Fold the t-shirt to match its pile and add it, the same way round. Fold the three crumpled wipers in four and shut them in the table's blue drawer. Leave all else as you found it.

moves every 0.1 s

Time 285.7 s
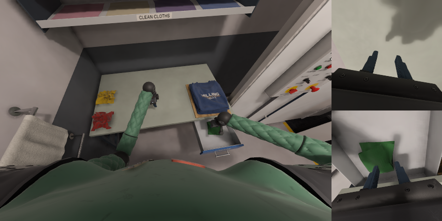C558 R604718346507599515401509489040e681611257 L480698390514599508498493600045e432679271 E500558

R496495499500499500500 L499498497
R492490498500498500500 L499498495501500500500
R487484497500497500500 L499498491
R482480496500496500500 L499498488501499500500
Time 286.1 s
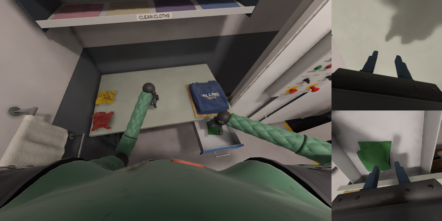C558 R600714345506599515401508486040e681610257 L479698387513599508498492600045e431679269 E500558

R478477495500496500500 L500497485501499499500
R475476495500496500500 L500498482501499499500
R474477496500496500500 L500498479
R473479496500496500500 L500497477502500500500
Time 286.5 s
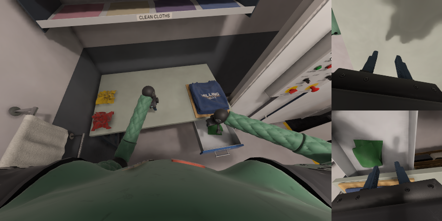C558 R590705344505599515402508480040e680611259 L480697380514598510496490599045e430681262 E500558

R472483498500495499500 L500497475502499500500e500503479
R470485501500494499500 L499497473e501503477
R465486506500494500500 L500497472501499500500e500503477
R461487511500494500503 L500497472e498503477
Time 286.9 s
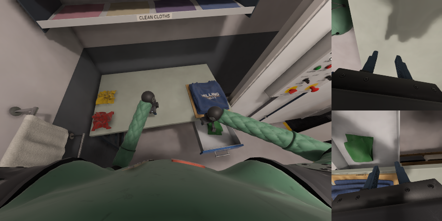C558 R577699346504599516404509472040e676617264 L480697369514598513495488599045e429682252 E500558

R457488514500493500500 L500497472501500499500
R455487518501493500500 L499497471501499499500
R454488521501493501500 L499497472502499500500
R456489522501493500500 L500497473
